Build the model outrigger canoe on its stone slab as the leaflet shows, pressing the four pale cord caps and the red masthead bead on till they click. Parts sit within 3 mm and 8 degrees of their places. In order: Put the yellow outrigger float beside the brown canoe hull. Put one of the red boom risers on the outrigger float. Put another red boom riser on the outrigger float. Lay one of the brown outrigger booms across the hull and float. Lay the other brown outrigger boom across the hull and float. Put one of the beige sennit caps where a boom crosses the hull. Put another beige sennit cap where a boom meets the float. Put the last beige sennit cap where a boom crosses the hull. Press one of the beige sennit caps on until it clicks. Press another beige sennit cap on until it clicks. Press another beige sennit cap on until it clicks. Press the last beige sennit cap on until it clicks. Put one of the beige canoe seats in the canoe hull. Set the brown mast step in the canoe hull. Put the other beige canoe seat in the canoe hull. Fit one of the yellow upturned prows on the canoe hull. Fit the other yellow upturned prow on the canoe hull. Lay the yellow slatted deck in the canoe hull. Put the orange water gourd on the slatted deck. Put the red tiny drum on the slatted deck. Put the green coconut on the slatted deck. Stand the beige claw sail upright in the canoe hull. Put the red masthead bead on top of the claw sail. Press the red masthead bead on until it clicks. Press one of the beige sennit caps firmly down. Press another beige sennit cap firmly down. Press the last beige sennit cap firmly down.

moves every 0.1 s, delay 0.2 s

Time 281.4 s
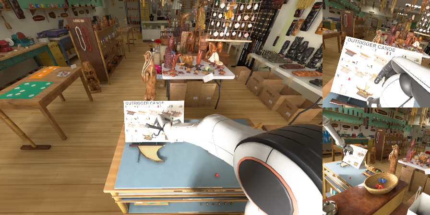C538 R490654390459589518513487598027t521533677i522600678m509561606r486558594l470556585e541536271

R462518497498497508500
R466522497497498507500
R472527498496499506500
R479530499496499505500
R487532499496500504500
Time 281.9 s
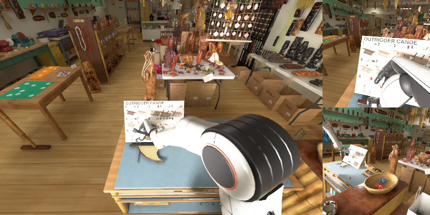C538 R466663388445583513511492599027t521533677i522600678m509561606r486558594l470556585e532541281

R494532500496501502500
R499525501497501501500
R502516500
R503508499
hold
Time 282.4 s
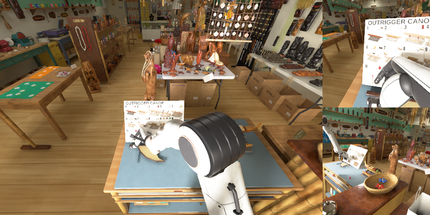C538 R459679388441580506511500599027t521533677i522600678m509561606r486558594l470556585e526550292

hold
hold
R501503499
R501509499
R500516499
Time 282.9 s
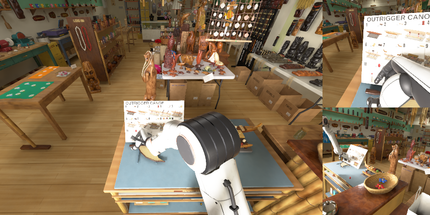C538 R459682388440580507511500599027t521533677i522600678m509561606r486558594l470556585e525551294

R500518500
R501515500
R501509499
hold
hold
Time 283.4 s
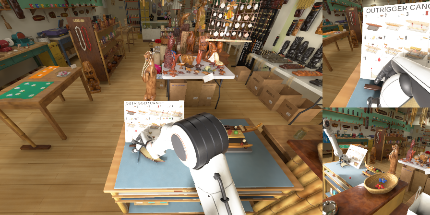C538 R459690388440580506511500599027t522533677i522600678m509561606r486558594l470556585e523555298

R500502499
Rt498499500
Rt498502500i499497500
Rt498505500i499495500
Rt499505500
Rt499506500i500493500
Rt499506500i500493500
Rt499507499i500492499
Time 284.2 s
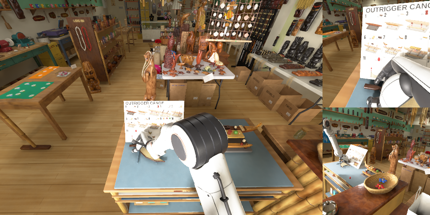C538 R459690388440580506511500599025t522534677i521598678m509561606r486558594l470556585e523555299

Rt499507499i501491499
Ri501492499
Ri500494500
Rt498505500i500495500
Rt498505500i500495500
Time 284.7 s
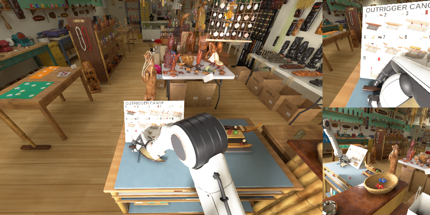C538 R459690388440580506511501599014t523539677i522588678m509561606r486558594l470556585e523556299

Rt498507500i500494500
Rt498508499i500495500
Rt498510499i501494500
Rt498511499i501494500
Ri501494500
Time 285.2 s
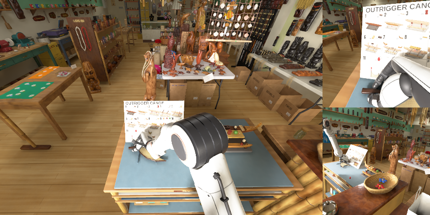C538 R459690388440580506511501599009t523541678i523581679m509561606r486558594l470556585e523555299

Rt499511497i501494498m500500499
Rt500522493i503485493m500500496r500500496l500500497
Rt501532489i504476489m500499495l500500496
Rt501534488i505474488m500500495r500500496l501500496
Rm500500495r500500496l501501496
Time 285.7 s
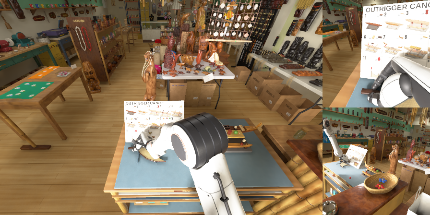C538 R459690388440580506511501599004t524543678i524576678m509562604r486558593l470556584e523555299

Rt500532489m500500495r500500496
Rm500500496r500501496l500501497
Rm500500496r500501496l500501497
Rm500500496r499501496l500501497
Rm500500496r499501496l500501497
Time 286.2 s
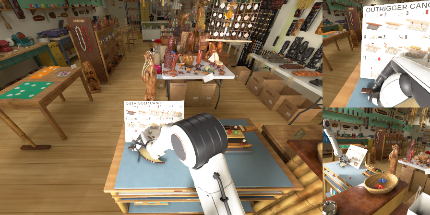C538 R459690388440580506511501599003t524545678i523576678m509561595r486558585l470557577e523555299

R501501501
R501501503m500501497r500502498l500501498
R501502503
R501502503m500502498r500502498l500501499
R501501503
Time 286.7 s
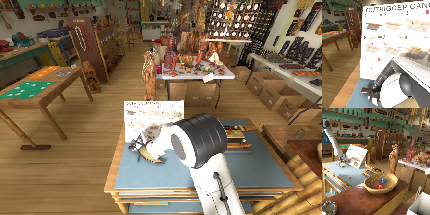C538 R459690389440580506511501599003t524545678i523576678m509562590r486560581l469559573e523556299

R501501503
R501501503
R501501503
R501501502
hold
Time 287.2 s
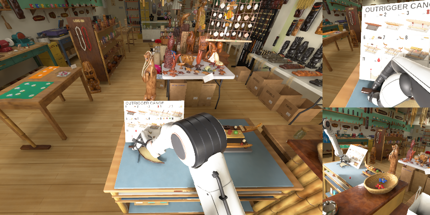C538 R459690390440580506511501599004t524545678i523576678m509564589r486561579l469560572e523556300

hold
hold
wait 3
R501493500
R504484500502499500500
R516475502505497499500
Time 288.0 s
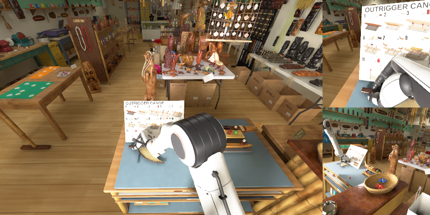C538 R459690391440580506511501599004t524545678i523576678m509564589r486561579l469560572e523556300

R530471503508496498500t500525492i504480492
R540473504510495496500t500526491i504479491
R543478505511494495500t500529490i504476490
R546482506511492494500t501531489i504473488
R548483506512491494500
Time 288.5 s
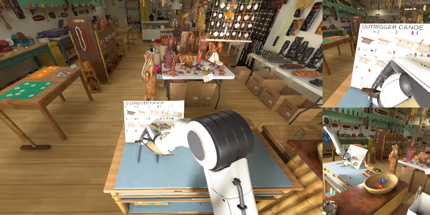C538 R471678393443581512506489599004t523545677i524576678m509564589r486561579l469560572e531549294

R547485505513490493500i505472488
R547487505513490492500
R547488506513489492500
R545489506513489493500t507529490
R543490505512489493500
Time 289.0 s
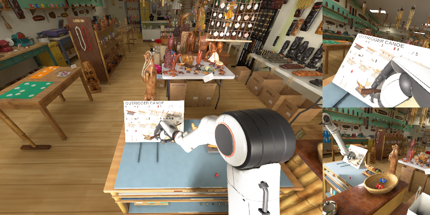C538 R499669397452585524484465592002t519547677i526577679m509564589r486561579l469560572e544545291

R541491504512488492500
R540490505512488492500
R539491505512489492500
R539491504511489492500t508529490
R537492504511488492500
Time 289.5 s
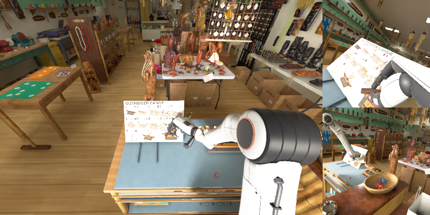C538 R520664400458584534461450577002t520547677i525577679m509564589r486561579l469560572e555546292

R536491504511488491500
R536492504511488491500
R536491504511488491500
R536492504510488490500
R535492504510488490500
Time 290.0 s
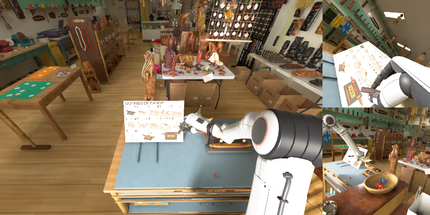C538 R542660403464582544435444551003t523547677i525577679m509564589r486561579l469560572e566549294

R535491505510488490500
R536491505510489490500
R536491505509489489500t507530490
R537492504509489488500
R539491505509489488500
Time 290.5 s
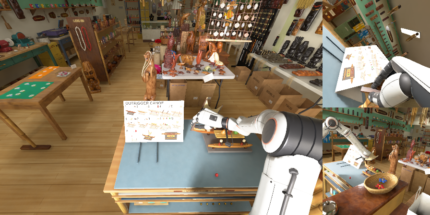C538 R562655406469579553416452524003t523547677i525577679m509564589r486561579l469560572e575553296

R542490506508490487500
R546489507508491487500
R548490507506493490500t501529490
R547491507504496494500
R547492507502499497500
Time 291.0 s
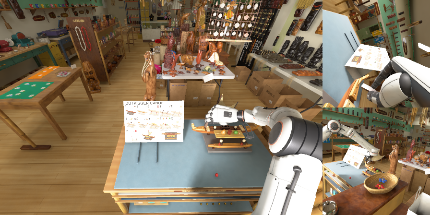C538 R583651409476577559405469501003t528547677i525577679m509564589r486561579l469560572e583559298

R546493507
R544496507
R540500507
R534508506
R527515505
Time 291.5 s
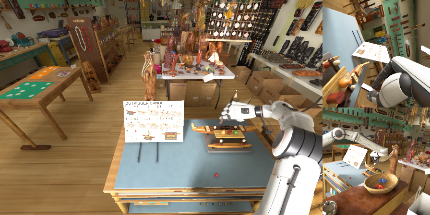C538 R608647413477576561403474497003t528547677i525577679m509564589r486561579l469560572e595571302

R514516502
R504513501
R499507500t499529490
Rt499522493i502478491
Rt498514496i500485495m500500499r499501499l500500499
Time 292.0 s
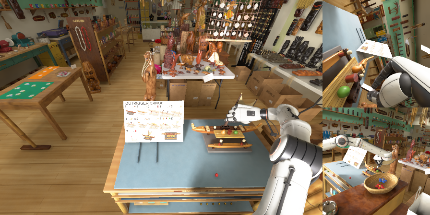C538 R620655415477576561404474497003t528547677i525577679m509564589r486561579l469560572e602585305

R499498499500500499500t499513496
Rl501500500
Rt499514496m500500501
hold
hold
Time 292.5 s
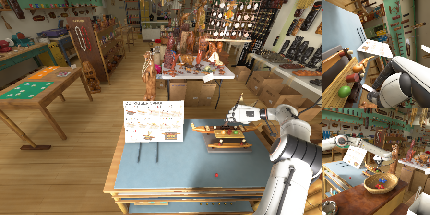C538 R620655415478576561403475497004t526546677i523577679m509564588r485561579l468560572e602584305

hold
R499499499
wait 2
Rt498515496
hold
R499499499501500499500
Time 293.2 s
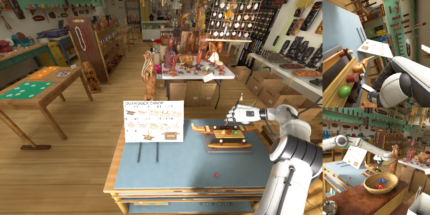C538 R620655415478576561403475497004t526546677i523577679m509564589r485561579l469560572e602584305

R499499499502498498500
R500499499503496496500
R500499498505494494500
R499499498506494493500
R499499498505494493500
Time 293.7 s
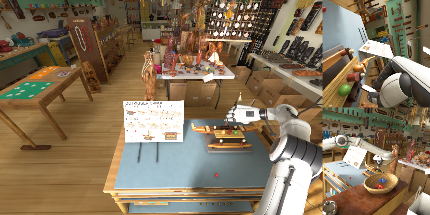C538 R620655415479575562403478494004t525545677i523577679m509564589r485561579l469560572e601584305

R499499498504495495500t499515496i503485494
R500499498503496497500t498515496
R500499498502498498500
hold
Rt500515496i502486495
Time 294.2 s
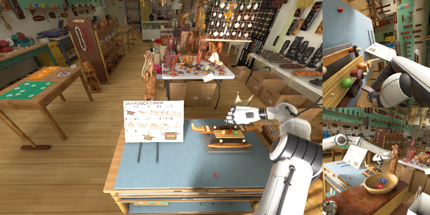C538 R620655415480572567402489482004t524545678i524576678m509564589r485561579l469560572e601583305

hold
hold
R499499499499502501500
R499499499498505502500
R499499500498509504500
